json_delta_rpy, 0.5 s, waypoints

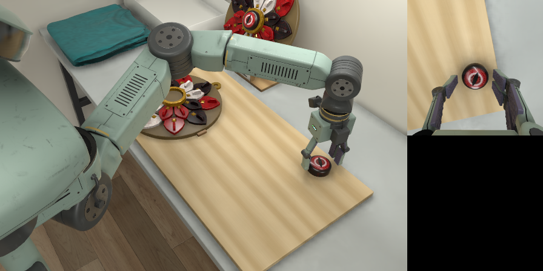R 749 -214 51, 0 0 -100, 90 -43 0, 72. Base. Camera 95 -487 787, 49 51 -71, 71 -70 -2

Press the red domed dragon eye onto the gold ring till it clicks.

{"arm": {"position": {"x": 0.3, "y": -0.1, "z": -7.3}, "rotation": {"roll": 0.0, "pitch": -0.1, "yaw": 0.0}, "grip": 0.40}}
